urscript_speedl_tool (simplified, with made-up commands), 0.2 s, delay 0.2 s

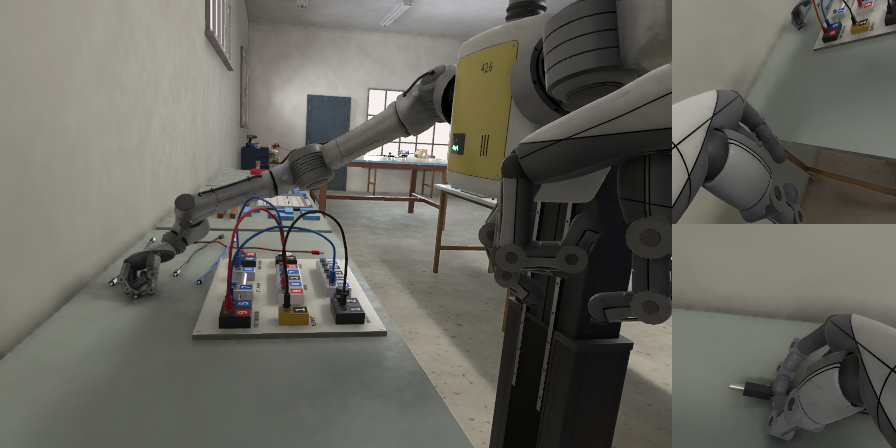R -447 396 984, 11 78 -62, -99 0 -17, 0, tips 19 45 122, 24 57 124, 7 48 68, -11 46 60. L 145 97 254, 0 100 0, 81 0 -59, 12, tips 16 -31 122, 18 -71 123, 6 -47 80, -11 -44 71. Base. Camera 400, 1 20 98, 100 -5 0

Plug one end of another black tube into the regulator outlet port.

right: speedl(in_tool([0.000, 0.000, 0.000, 0.00, 0.00, 0.00]), a=5)
right: rq_move(255)
right: set_thumb([-0.005, -0.014, 0.005])
right: set_index([-0.002, 0.011, 0.006])
right: set_middle([0.000, 0.000, 0.000])
right: set_ring([0.000, 0.000, 0.000])
left: speedl(in_tool([0.000, 0.000, 0.000, 0.00, 0.00, 0.00]), a=5)
left: rq_move(225)
left: set_thumb([0.000, 0.000, 0.000])
left: set_index([0.000, 0.000, 0.000])
left: set_middle([0.000, 0.000, 0.000])
left: set_ring([0.000, 0.000, 0.000])
set_base([0.000, 0.000, 0.00])
